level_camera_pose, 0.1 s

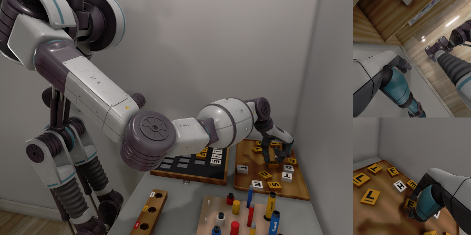R 389 513 879, 0 99 11, 100 0 0, 13, tips 21 34 153, 23 81 155, 9 54 93. L -291 606 1174, -73 63 27, -62 -78 12, 119, tips 21 14 152, 30 -130 154, 6 -130 154. Base. Camera 1374, 0 36 93, 100 -1 0
R597628470500599511600500500013t500500500i500500500m500500500 L427652543427563527438422512119t500500500i500500500m500500500 B500500500

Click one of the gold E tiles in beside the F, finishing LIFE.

R597629470500599511600500500013i500501499m499500501
